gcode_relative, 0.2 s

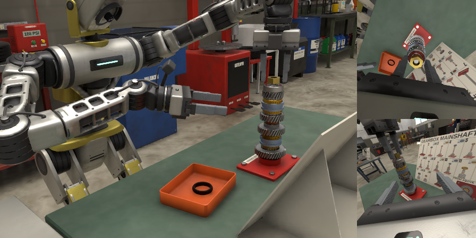R 491 60 973, 70 70 -15, 71 -71 0, 100. L 549 221 1018, 0 -1 -100, 91 42 -1, 43. Base. Camera 991 -580 1217, -67 67 -33, 71 70 -4

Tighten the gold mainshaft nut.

G4 P0
